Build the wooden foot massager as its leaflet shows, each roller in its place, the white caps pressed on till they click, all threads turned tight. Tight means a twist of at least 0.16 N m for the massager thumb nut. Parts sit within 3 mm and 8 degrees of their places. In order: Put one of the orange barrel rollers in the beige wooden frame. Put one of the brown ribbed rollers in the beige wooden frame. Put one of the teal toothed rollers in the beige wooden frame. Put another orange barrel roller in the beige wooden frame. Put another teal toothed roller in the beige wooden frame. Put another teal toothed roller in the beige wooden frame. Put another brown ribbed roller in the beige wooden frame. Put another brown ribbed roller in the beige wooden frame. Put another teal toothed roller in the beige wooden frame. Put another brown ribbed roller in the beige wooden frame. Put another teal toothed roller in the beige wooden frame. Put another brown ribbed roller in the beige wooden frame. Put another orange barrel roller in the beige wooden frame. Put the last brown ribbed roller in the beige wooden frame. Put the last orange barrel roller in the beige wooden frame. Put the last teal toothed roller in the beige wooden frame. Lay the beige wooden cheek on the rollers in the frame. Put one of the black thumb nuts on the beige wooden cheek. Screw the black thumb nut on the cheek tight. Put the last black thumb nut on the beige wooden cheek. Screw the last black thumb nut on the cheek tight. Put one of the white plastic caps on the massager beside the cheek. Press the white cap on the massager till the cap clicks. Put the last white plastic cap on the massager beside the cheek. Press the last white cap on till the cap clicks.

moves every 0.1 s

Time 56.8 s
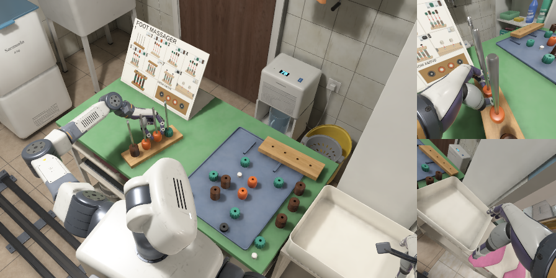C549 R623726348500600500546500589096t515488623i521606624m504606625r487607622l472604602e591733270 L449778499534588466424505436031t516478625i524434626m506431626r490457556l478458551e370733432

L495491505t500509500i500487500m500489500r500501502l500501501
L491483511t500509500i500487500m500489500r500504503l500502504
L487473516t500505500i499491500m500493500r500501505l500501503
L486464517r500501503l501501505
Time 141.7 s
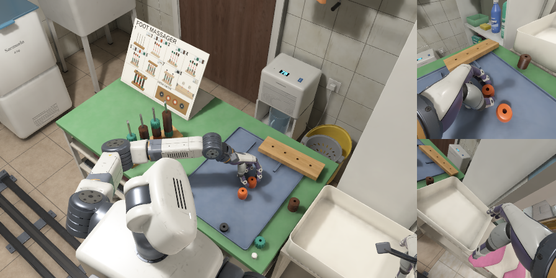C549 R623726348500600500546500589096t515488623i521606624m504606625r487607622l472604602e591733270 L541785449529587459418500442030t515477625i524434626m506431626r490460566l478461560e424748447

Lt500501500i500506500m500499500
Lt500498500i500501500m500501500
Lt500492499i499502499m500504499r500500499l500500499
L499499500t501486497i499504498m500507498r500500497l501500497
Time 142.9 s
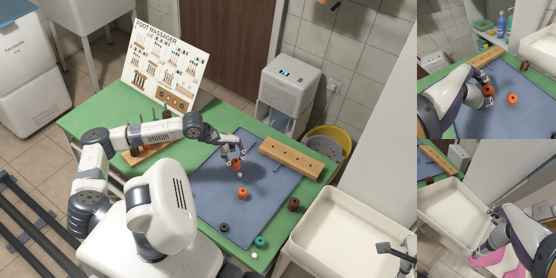C549 R623726348500600500546500589096t515488623i521606624m504606625r487607622l472604602e591733270 L523764456530586460419500441027t515476624i524436625m506432626r490460558l479460553e410738450

L451474520500499500500m500509497r500499498
L451474520500499501500
L452475520r499499499l500499499
L452475520499499500500
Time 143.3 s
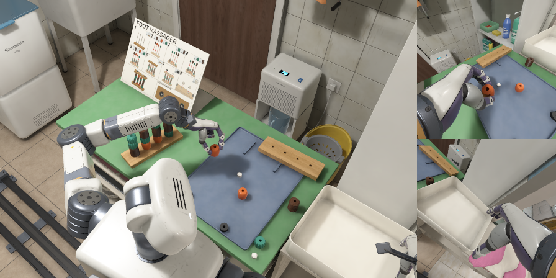C549 R623726348500600500546500589096t515488623i521606624m504606625r487607622l472604602e591733270 L504754464530587460420500440026t515476624i524436625m507432626r490459557l478459551e394732447

L451475520e462481487
L451475519500499500500r500498499
L452475520
L452475520500499501500
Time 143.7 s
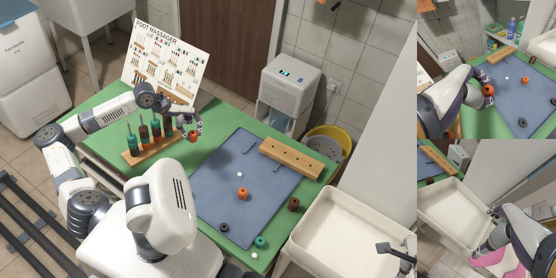C549 R623726348500600500546500589096t515488623i521606624m504606625r487607622l472604602e591733270 L485744471531587461421501439026t515476624i524436625m507432626r490457556l478459551e380726442

L452475520
L450475521500499500500
L450477521500499500500
L449480521500498500500
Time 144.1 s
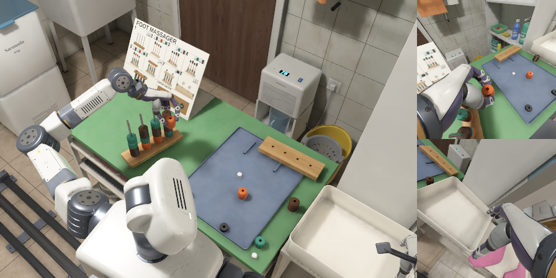C549 R623726348500600500546500589096t515488623i521606624m504606625r487607622l472604602e591733270 L465735479531587461422501437026t515476624i524436625m507432626r490457556l478459551e371721435

L450482520
L449484521
L451486520499499501500
L455489519
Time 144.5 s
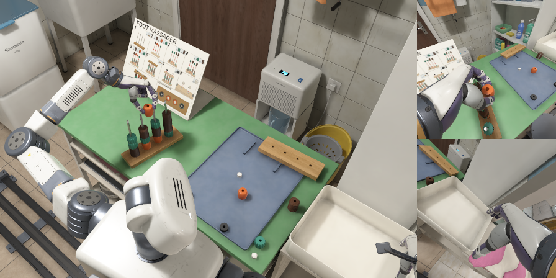C549 R623726348500600500546500589096t515488623i521606624m504606625r487607622l472604602e591733270 L446729487532587462423500436026t515476624i524436625m507432626r490457556l478459551e365718431

L467498513
L480507508500500500500
L491509504
hold
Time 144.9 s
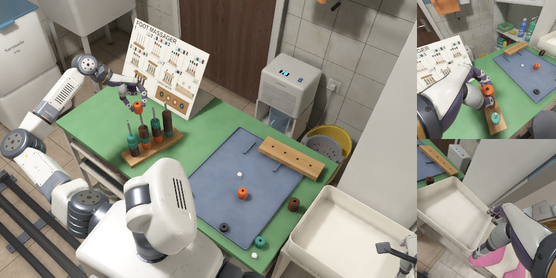C549 R623726348500600500546500589096t515488623i521606624m504606625r487607622l472604602e591733270 L438730490532586462423500436026t515476624i524436625m507432626r490457556l478459551e363717429

hold
hold
L502503499500500499500
L503506499501500497500
L502509499
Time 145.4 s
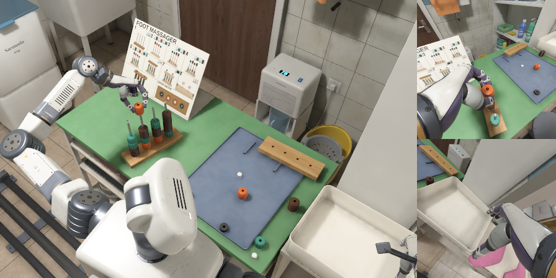C549 R623726348500600500546500589096t515488623i521606624m504606625r487607622l472604602e591733270 L439732489534586462423502436026t515476624i524436625m507432626r490457556l478459551e362717428

L501510500500500498500
L501511500
L500515500
L500524500t502485496
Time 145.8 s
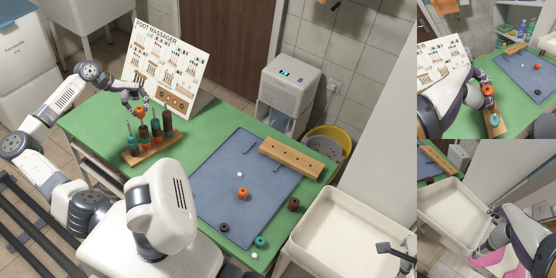C549 R623726348500600500546500589096t515488623i521606624m504606625r487607622l472604602e591733270 L439737489535586462423503436026t515476624i524436625m507432626r490457556l478459551e361718427

L500534500
L500535500
L500530500e495499494
L500518500
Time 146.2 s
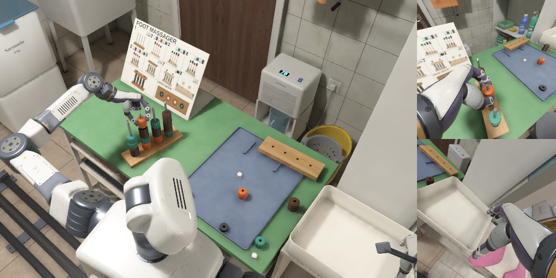C549 R623726348500600500546500589096t515488623i521606624m504606625r487607622l472604602e591733270 L439749489535585462423502436026t516476624i524436625m507432626r490457556l478459551e360719425

hold
hold
hold
L500501500t501492498i499504499m500505498
Lt500501500i500501500m500501500
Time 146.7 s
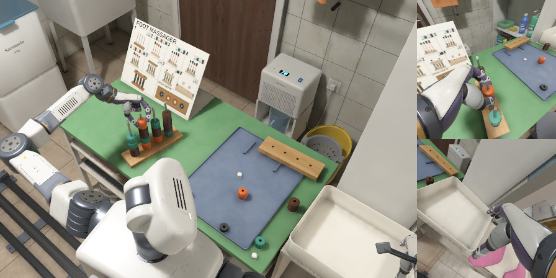C549 R623726348500600500546500589096t515488623i521606624m504606625r487607622l472604602e591733270 L439750489535586462423503436027t516476624i524436625m507432626r490457556l478459551e360718425

L500500500t500502500i500498500m500498500
L499497501t500504500i500495500m500495500
L495490505t500509500i500486500m500489500r500501502l500501501
L490482511t500509500i500486500r500503503l501503503
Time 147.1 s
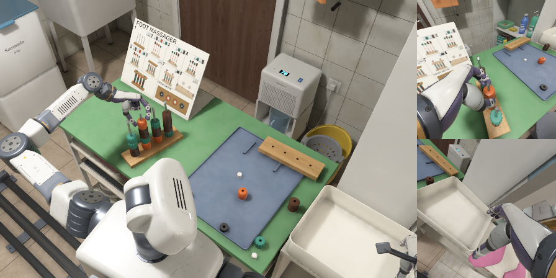C549 R623726348500600500546500589096t515488623i521606624m504606625r487607622l472604602e591733270 L438748491535586462423503436042t516483624i524427626m507424626r490458557l478459551e360718425

L486471517t500505500i500491500r500501505l500502505
L489463517500499500500r500501503
L507462505m500500499r500500502l500500502
L528468489500498500500i499500500r500499504l500499503
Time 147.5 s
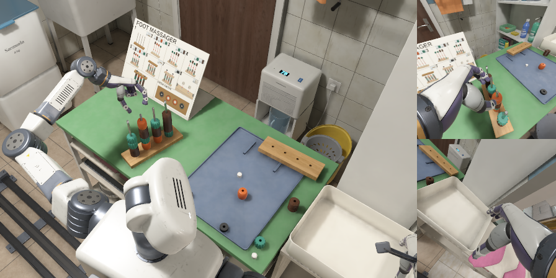C549 R623726348500600500546500589096t515488623i521606624m504606625r487607622l472604602e591733270 L437735495535585462424503435050t516486624i524421626m507421625r490459561l478461556e364718429

L545481477r500499504
L553491472500498500500
L556501471500498500500t499500500r500501501l501500501
L555505472500498500500r500501501
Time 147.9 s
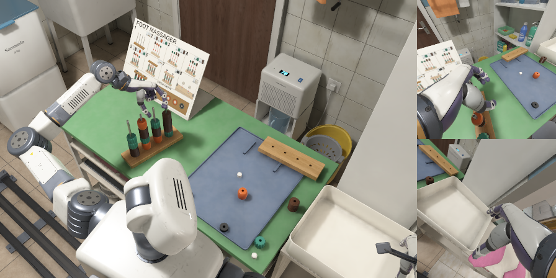C549 R623726348500600500546500589096t515488623i521606624m504606625r487607622l472604602e591733270 L458732484536586463426502433050t515486624i523421626m507421625r490459565l478460558e366718432

L554510472500498500500e514504512
L554512473r500501501l500501501e517505514
L553515473500498500500
L553516473
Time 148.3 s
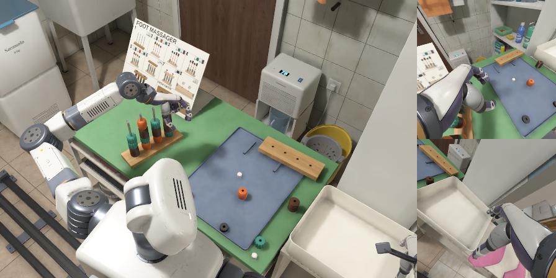C549 R623726348500600500546500589096t515488623i521606624m504606625r487607622l472604602e591733270 L479737474536586464428502431050t515486624i523421626m507421625r490460566l478461559e373721437

L553518473500498500500
L553518473500498500500
L553518473500498500500
L552518473500498500500
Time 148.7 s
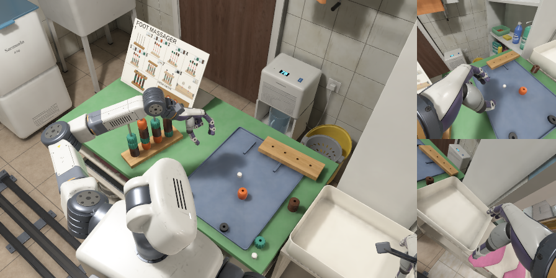C549 R623726348500600500546500589096t515488623i521606624m504606625r487607622l472604602e591733270 L500744464537586465429502429050t515486624i523421626m507421625r490460566l478461559e385726444

L553518473e542510517
L553518473500498500500
L553517473500498501500
L552518473500498501500
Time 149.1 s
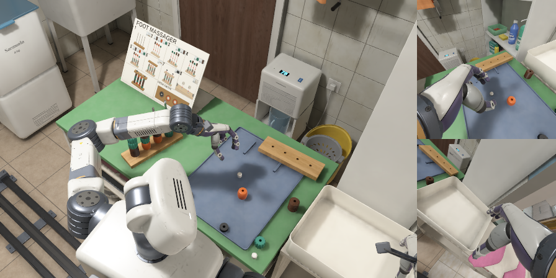C549 R623726348500600500546500589096t515488623i521606624m504606625r487607622l472604602e591733270 L521751453537586465431500428050t515486624i523421626m507421625r490460566l478461559e402730451

L552518473500498500500
L552518473500498500500
L552517473500498500500e554511500
L553518473501498500500e555510497
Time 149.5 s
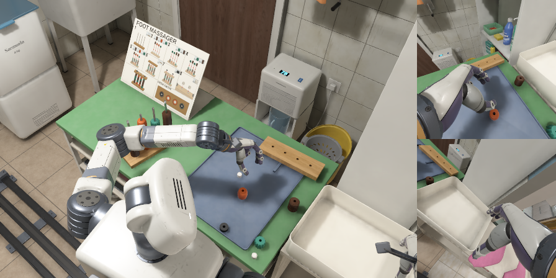C549 R623726348500600500546500589096t515488623i521606624m504606625r487607622l472604602e591733270 L541758443537586466432500426050t515486624i523421626m507421625r490460566l478461559e423736452

L553518473501498500500e555510493
L553518473500498500500e555510489
L553517473500498500500
L552519473500498500500
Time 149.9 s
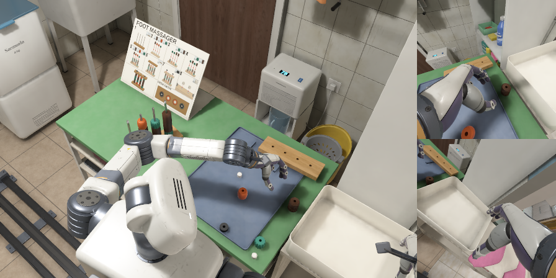C549 R623726348500600500546500589096t515488623i521606624m504606625r487607622l472604602e591733270 L562764433538586467434500425050t515486624i523421626m507421625r490460566l478461559e445739449

L547521475500498500500
L540524479
L526526487e523509485
L512526494501499500500
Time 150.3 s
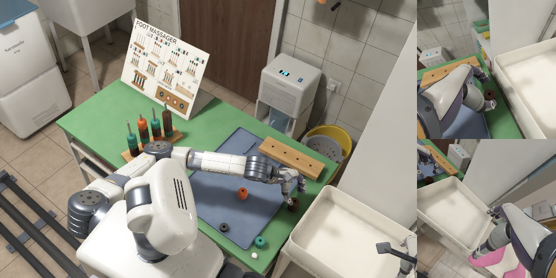C549 R623726348500600500546500589096t515488623i521606624m504606625r487607622l472604602e591733270 L577774426538587467435500424050t515486624i523421626m507421625r490460566l478461559e460744441

L502517499
hold
L500501500
hold
